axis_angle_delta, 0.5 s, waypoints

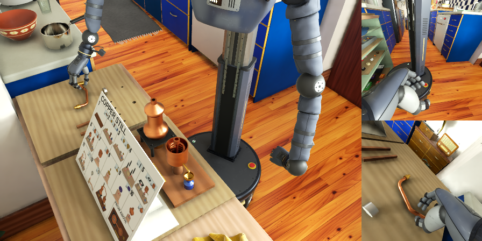R 337 -580 844, 0 0 -100, 98 -22 0, 22, tips 16 30 123, 23 67 125, 6 66 124, -10 40 65, -21 39 59. L 113 366 654, -58 21 -79, 33 94 1, 37, tips 15 -21 124, 21 -72 126, 4 -73 125, -13 -73 121, -28 -75 109. Base. Camera 1127 414 1758, -62 -36 -70, -50 87 0

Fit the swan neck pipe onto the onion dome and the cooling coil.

right position: 0.0 0.0 -1.5; rotation: -0.07 -0.35 0.94 0.9; gripper: 2.5; thumb: -0.1 -0.2 0.0; middle: 0.0 0.2 0.1; ring: 0.0 0.0 0.1; little: 0.1 0.1 0.0
left position: 0.0 0.0 0.0; gripper: 3.7; thumb: 0.0 0.0 0.0; index: 0.0 0.0 0.0; middle: 0.0 0.0 0.0; ring: 0.0 0.0 0.0; little: 0.0 0.0 0.0
base: 0.0 0.0 0.0
